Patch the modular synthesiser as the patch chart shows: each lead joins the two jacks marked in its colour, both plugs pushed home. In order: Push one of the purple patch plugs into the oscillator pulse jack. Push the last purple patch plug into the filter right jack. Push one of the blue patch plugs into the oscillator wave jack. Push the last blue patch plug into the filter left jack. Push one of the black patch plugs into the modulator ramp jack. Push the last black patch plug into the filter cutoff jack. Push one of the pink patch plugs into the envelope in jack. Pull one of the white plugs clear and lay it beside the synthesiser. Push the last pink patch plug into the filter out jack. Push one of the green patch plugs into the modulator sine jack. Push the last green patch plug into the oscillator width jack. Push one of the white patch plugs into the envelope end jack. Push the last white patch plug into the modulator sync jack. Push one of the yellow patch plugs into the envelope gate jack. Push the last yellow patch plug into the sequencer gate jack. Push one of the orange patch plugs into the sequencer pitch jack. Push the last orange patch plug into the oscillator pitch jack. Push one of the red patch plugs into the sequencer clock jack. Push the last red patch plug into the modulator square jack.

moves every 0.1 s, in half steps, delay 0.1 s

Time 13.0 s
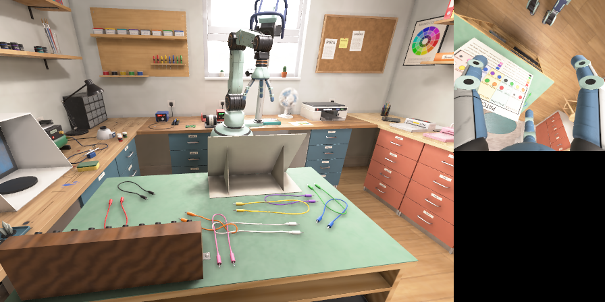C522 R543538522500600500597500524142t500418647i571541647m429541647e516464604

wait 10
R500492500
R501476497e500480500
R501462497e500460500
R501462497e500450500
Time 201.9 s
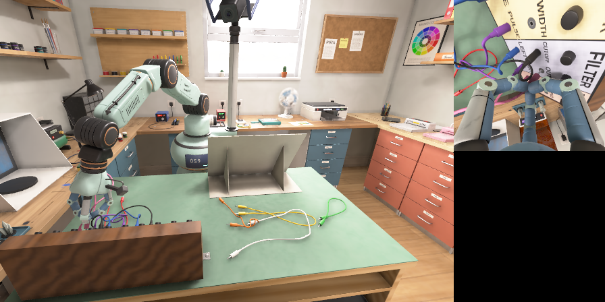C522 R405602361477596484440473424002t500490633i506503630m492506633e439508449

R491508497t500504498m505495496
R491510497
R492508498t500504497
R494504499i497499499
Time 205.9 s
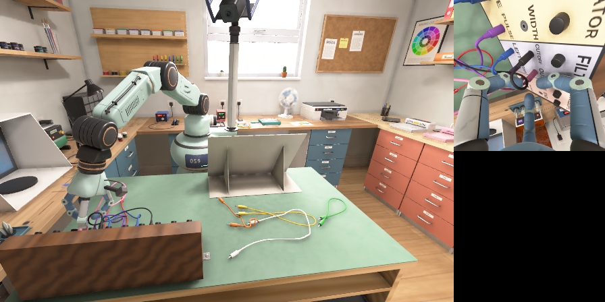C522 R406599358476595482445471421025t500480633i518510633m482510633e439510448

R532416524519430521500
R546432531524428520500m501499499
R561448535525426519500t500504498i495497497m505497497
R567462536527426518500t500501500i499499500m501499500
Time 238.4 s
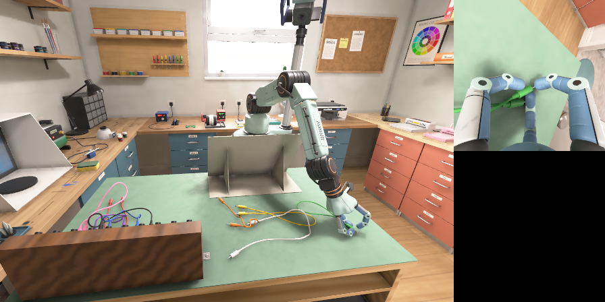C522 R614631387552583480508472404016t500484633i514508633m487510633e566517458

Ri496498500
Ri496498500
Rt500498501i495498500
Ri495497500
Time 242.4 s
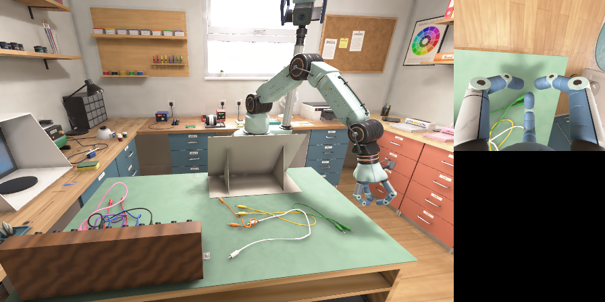C522 R629611393520595477469484406021t500482633i516509633m484509633e580501470

R517522503
hold
hold
hold
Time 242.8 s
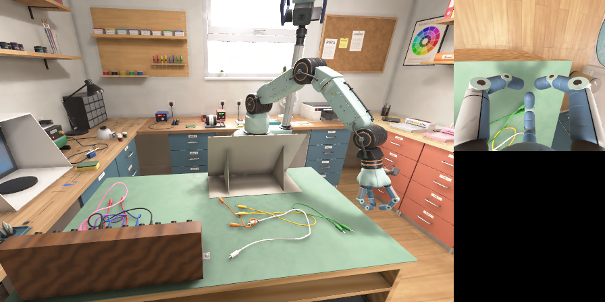C522 R632615394518595475467482407020t500482633i516509633m485509633e584505470

B500499500
B500495500
B500490500
B500485500
B500480500
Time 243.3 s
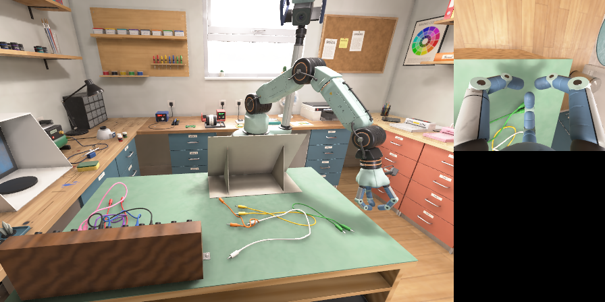C522 R630615394517595475467482407020t500482633i516509633m485509633e582505470

B500476500
B500472500
B500469500
R500500500 B500466500
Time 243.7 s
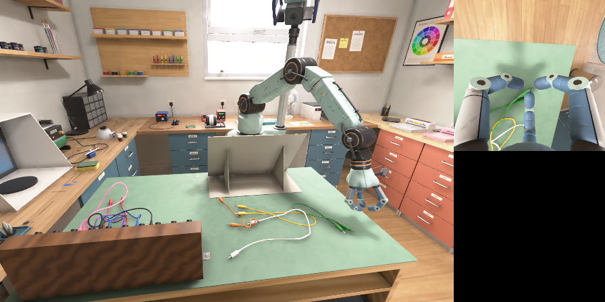C522 R620615392518595475467482407020t500482633i516509633m485509633e572505469

B500465500
B500464500
B500463500
B500463500
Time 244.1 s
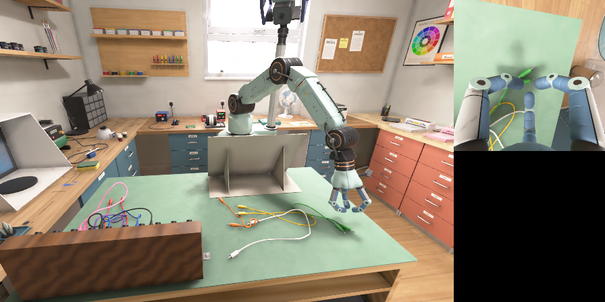C522 R605615390518595475467482407020t500482633i516509633m485509633e557505466

B500464499
B500466499
B500469500
B500472500
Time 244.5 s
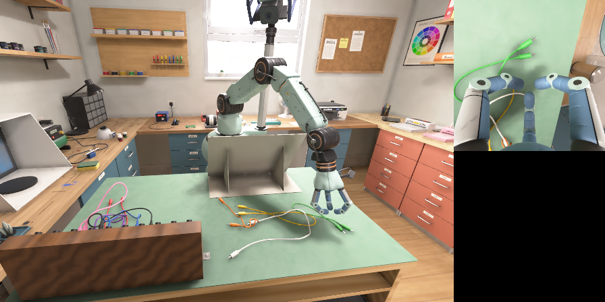C522 R589615388518595475466482407020t500482633i516509633m485509633e542505464

B500475500
B500478500
B500483500
B500488500
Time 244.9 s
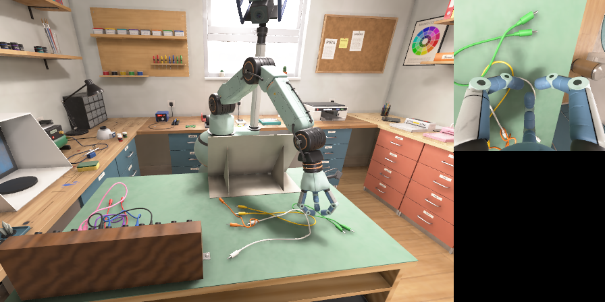C522 R578615386518595475467482407020t500482633i516509633m485509633e531505463

B500493500
hold
hold
R520496508498500501500
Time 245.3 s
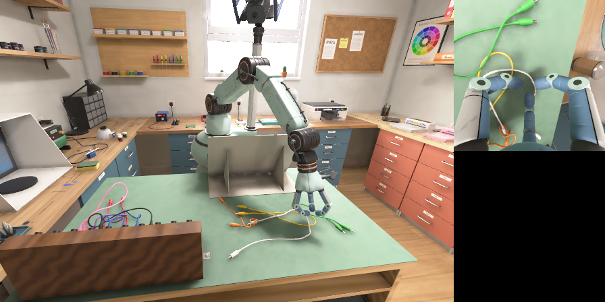C522 R574615386518595475467482407020t500482633i516509633m485509633e527505462

R540492516496502501500
R556492524488516496500
R567496529479534495500
R570504527478540489500
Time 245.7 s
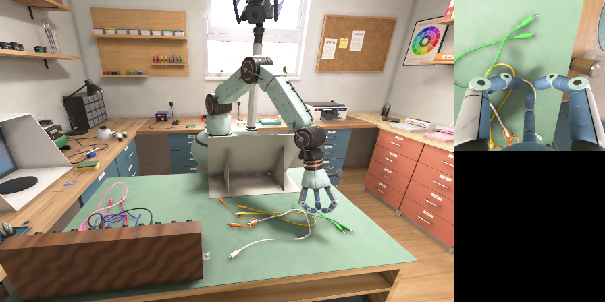C522 R582613389517594470462478410020t500482633i516509633m485509633e531504465

R569522518481540479500
R556536510487534478500
R533538499493518486500
R513532494497506495500
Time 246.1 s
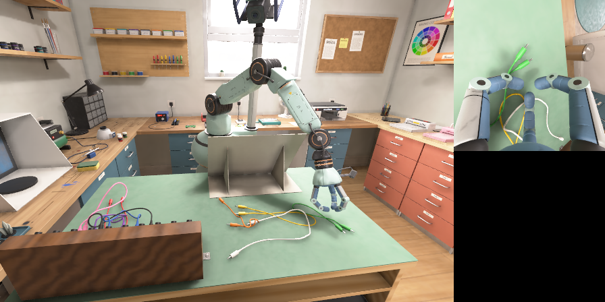C522 R596617392517587453436474428020t500482633i516509633m485509633e540506470

R501518494
hold
R500500500
hold
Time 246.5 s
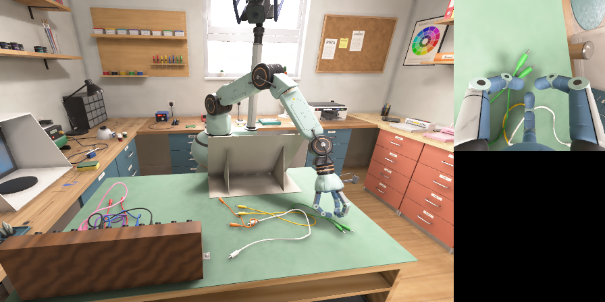C522 R597621391517586452433474430020t500482633i516509633m485509633e542510469

R502504499500502500500t500501499i499500499m501499499
R505518494500504500500t500504498i494497497m506497497
R510528490500506500500t500501500i499500500m501499500
R509528492500506500500t500505498i493496496m507496496
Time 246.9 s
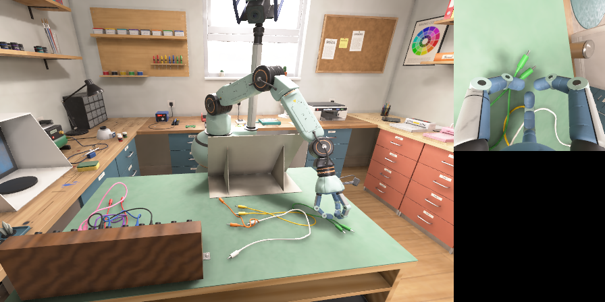C522 R598624391516586451432474431015t500484631i513508631m488507631e543512468

R505524494500504500500t500500501i500500501m500499500
R502520496t500505498i493496497m507496496
R502520499500502500500t500499502i503502503m496502503
R502518499
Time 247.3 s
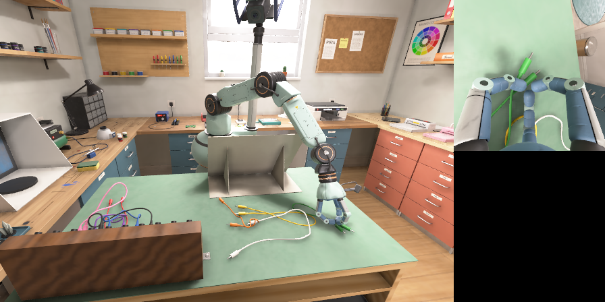C522 R599629389515586451430474433007t500487631i509505630m491505629e545517467

R502518499m495503503
Rt500496503
Rt500494505
Rt500493506
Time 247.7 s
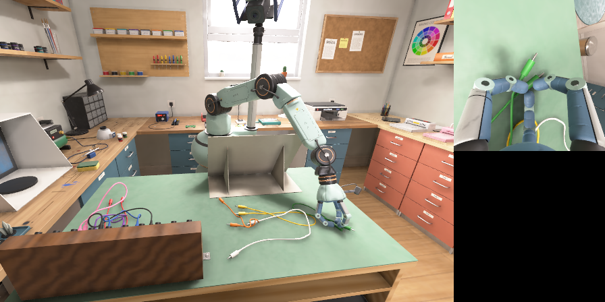C522 R600631390515586451430474434012t500489628i513508632m487507633e545519467

Rt500492507
Rt500491508
Rt500491508
Rt500490509
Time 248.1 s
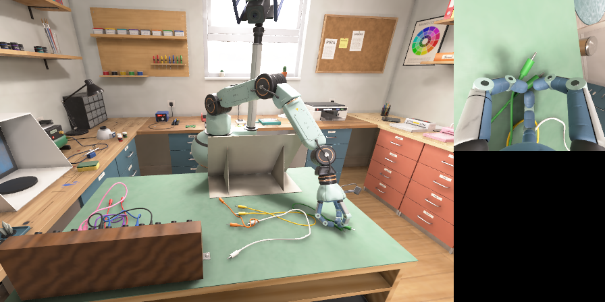C522 R600630390515586451430474434013t500488629i514508633m487508633e545519467

Rt500489509
Rt500489509
R498508497t500487508i502501500m498501500
R497490499501494502500
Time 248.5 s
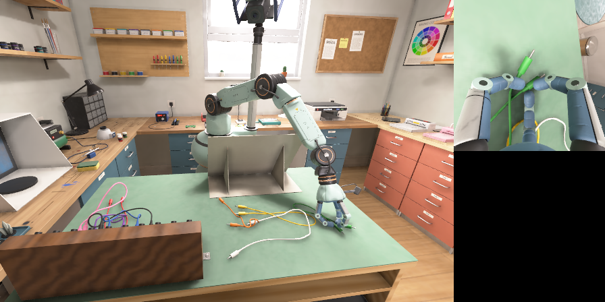C522 R600631390515586451430474434016t500483634i514508633m486508633e545519467

R497476502505484504500t500491504m498501500
R493472505508470504500t500495501
R487474506511460505500t500503497
R484478509512454504500t500507495
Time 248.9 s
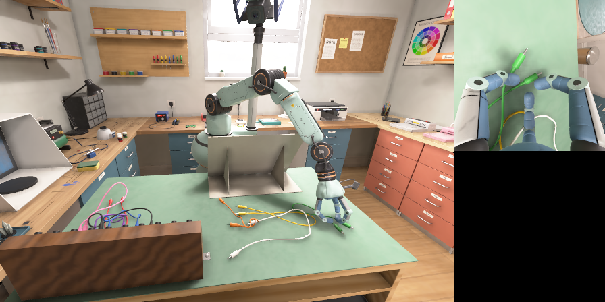C522 R598626391520588458442476422026t500473638i515509633m484509633e543515466

R484480511508454497500t500508496
R483486514504454492500t500505497
R479488515502454492500
R480490516498456490500
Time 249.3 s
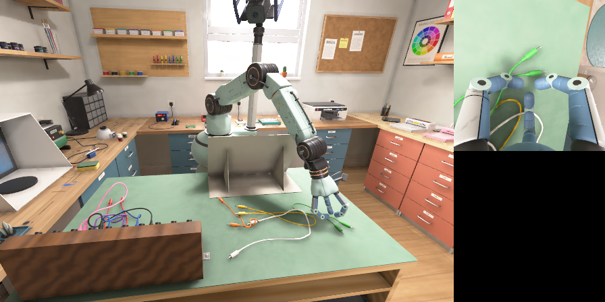C522 R595623394534590471471481406020t500482633i515509633m484509633e536510464

R480490516489458488500
R478494518484460487500
R479498519486466490500
R479502519492480496500
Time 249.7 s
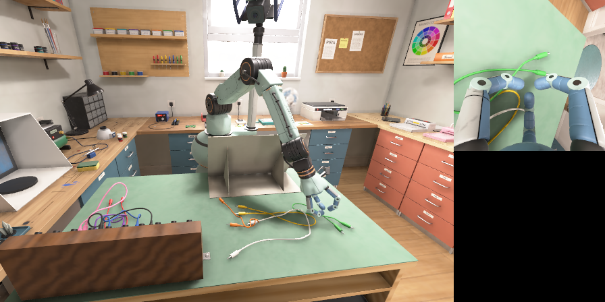C522 R591621398549584477499474403020t500482633i515509633m484509633e529505463

R484504516
R491504508
hold
hold
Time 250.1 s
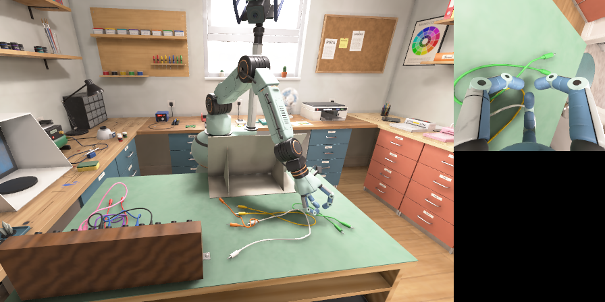C522 R588621401551583478504472404020t500482633i515509633m484509633e526504463

hold
R511496492508512504500
R520492486516524509500
R520492486514534510500
R518496490511540512500
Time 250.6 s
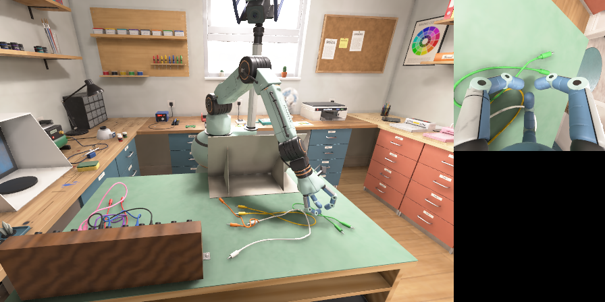C522 R590621399547586479496478403020t500482633i515509633m484509633e528504463

R516498491509542513500
R514498493505544511500
R511500492498546508500
R511502492493546505500
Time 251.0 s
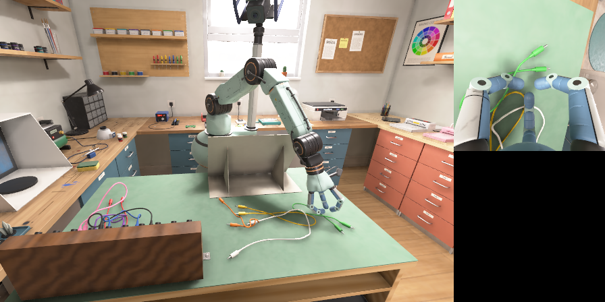C522 R593620397532591472469483407020t500482633i515509633m484509633e534506466

R513504494490546502500
R515506490487542499500
R518508487488532494500
R513508491491520494500
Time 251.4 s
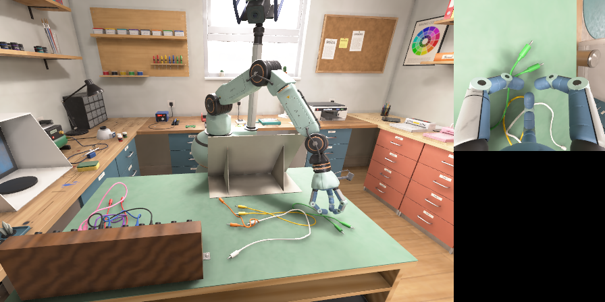C522 R595621395519589458441476423020t500482633i515509633m484509633e540508469

R504502495
hold
hold
R506514491500504500500t500502500i499499500m501500500
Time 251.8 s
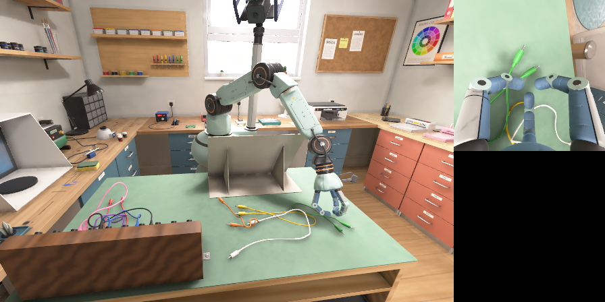C522 R597622393517587453434475430020t500482633i515509633m484509633e542509469

R510526483500506500500t500502499i496498498m504498498
R512530482500506500500t500502500i498499500m502499500
R510526486500504500500t500505497i493496496m507496496
R504522492t500499500i500500501m500500501
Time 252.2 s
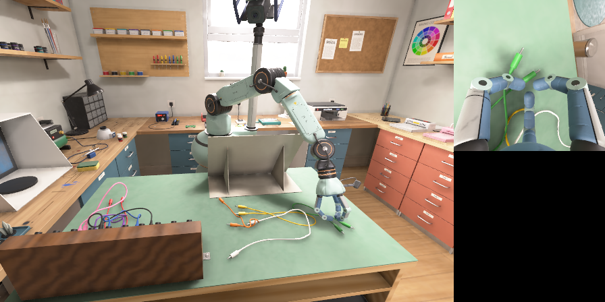C522 R599626390515587453431475432015t500484632i513508632m487508632e544515468

R502520496t500499501
R501520497i503502502
R500520500t500500501
hold
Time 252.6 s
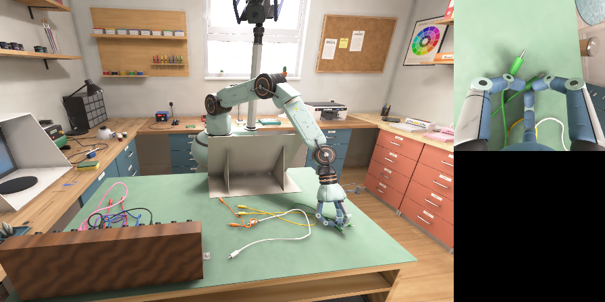C522 R600630389515587453431475432014t500485632i513507632m487507632e545519466

hold
hold
Rt500497503
hold
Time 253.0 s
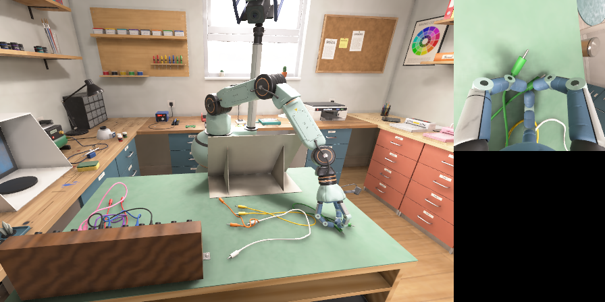C522 R600631390516587453431476432014t500486631i513508632m487508633e545520466

Rt500496503
Rt500502503i496498500m504498500
Rt500503502
Rt500504501i496497500m505497500
Rt500505500i496497500m501500500
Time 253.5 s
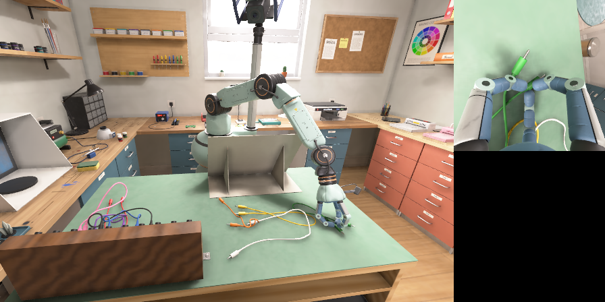C522 R600631390516587453431476432010t500488633i512507633m489506633e545519466

Rt500500499i496497500
Ri495497500
Rt500499499
R499510498m501499499
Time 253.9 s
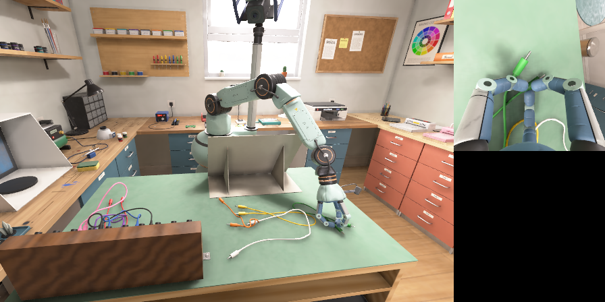C522 R600631389516587452431475432009t500489633i510506632m489507634e545519466

Ri496498500
Rt500502499i497499499m504497497
Rt500505497i494497496m508495494
R497508499t500507496i491495494m511493492
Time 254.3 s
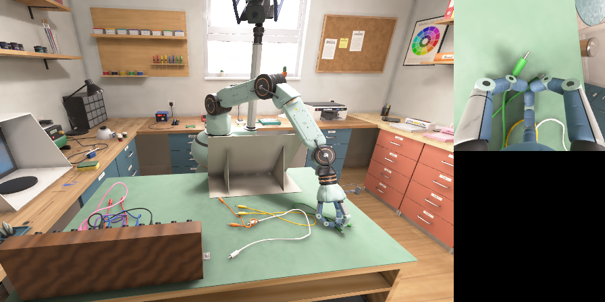C522 R600630389516586452431475432008t500488632i509505632m488507634e545519466

R497496499500502500500i493495495m510494492
R499476498t500506496i496497498m509494493
R500444500498500501500t500504498i498499500m506495496
R499418506496502505500t500503498i499500501m505496497
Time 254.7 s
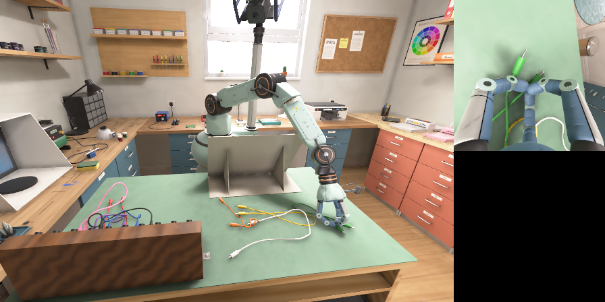C522 R600629389515586452430475433002t500490632i505503629m491506632e545518467

R498400508497502507500
R497392509498504508500t500504498i498499500m506496496
R494390509500504507500t500505497i497499499
R494390512500504507500m507495495
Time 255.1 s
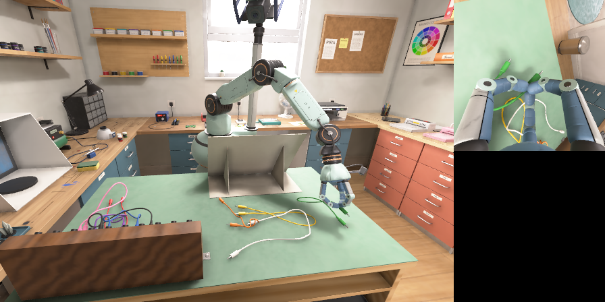C522 R599608390511586450430471435002t500489632i505503630m492506633e542505472

R495390513
R495390513501504504500t500505497
R494390512
R494392512501504502500
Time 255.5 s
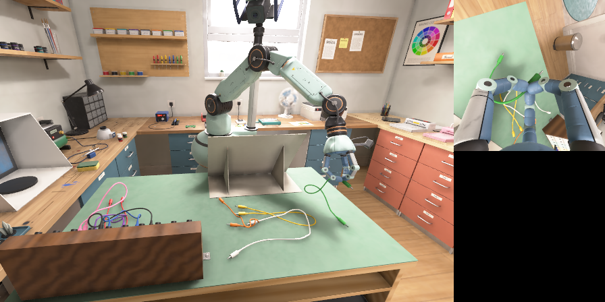C522 R597584393507586449430468436001t500490633i505503630m492506633e538492479

R494390512500504500500
R494390512
R494390512502502499500
R494394512503502498500
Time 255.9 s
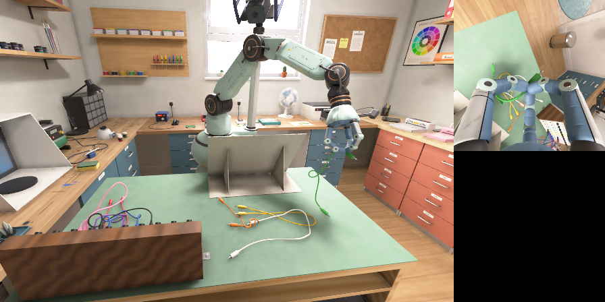C522 R596560396505586449428468438001t500490633i505503630m492506633e532482486

R495394511502502496500m506495495
R494400509501502494500m507495495
R492406510501502494500m506495495
R492406510500500493500t500504498i499499500m505496496
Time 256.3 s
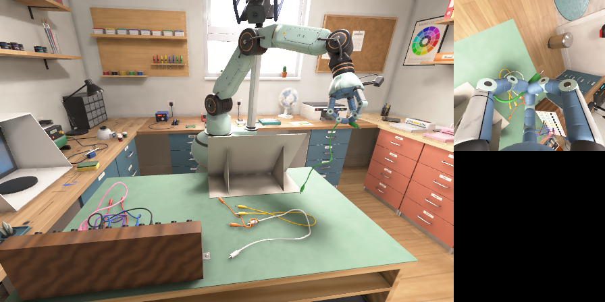C522 R594537398507586450427471439001t500490633i505503630m492506633e528477490

R496416508498500494500
R495430506497500495500
R498460504i498499499
R499486503
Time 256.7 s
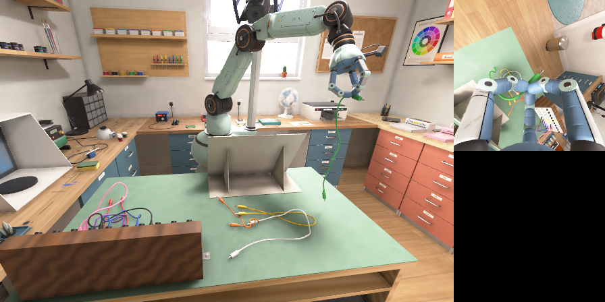C522 R593519400511585449425474439001t500490633i505503630m492506633e525473493

hold
hold
hold
hold
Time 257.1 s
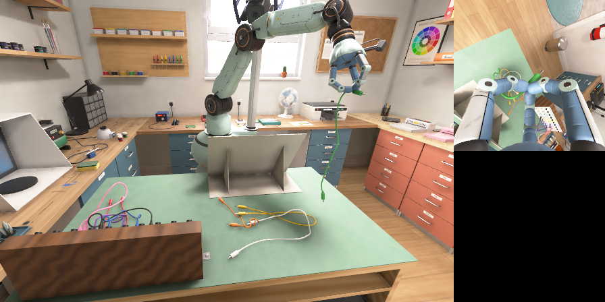C522 R593517401512585449425474439001t500490633i505503630m492506633e525473494

hold
hold
hold
hold
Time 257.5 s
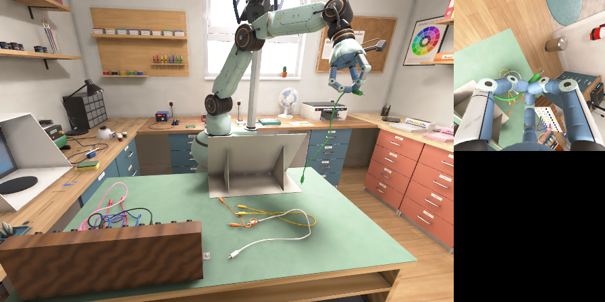C522 R593517401512585449425474439001t500490633i505503630m492506633e525473494

hold
hold
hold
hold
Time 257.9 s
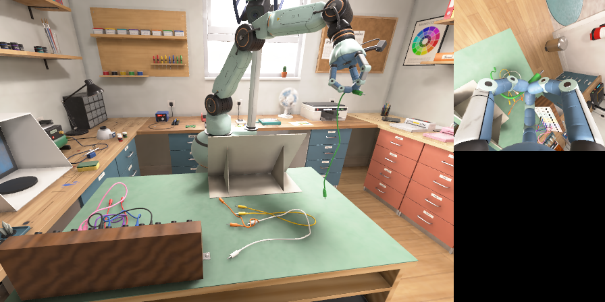C522 R593517401512585449425474439001t500490633i505503630m492506633e525473494

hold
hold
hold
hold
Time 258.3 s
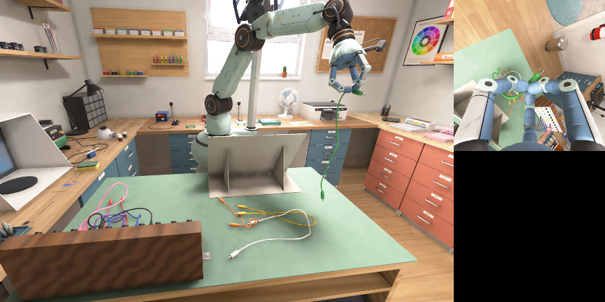C522 R593517401512585449425474439001t500490633i505503630m492506633e525473494

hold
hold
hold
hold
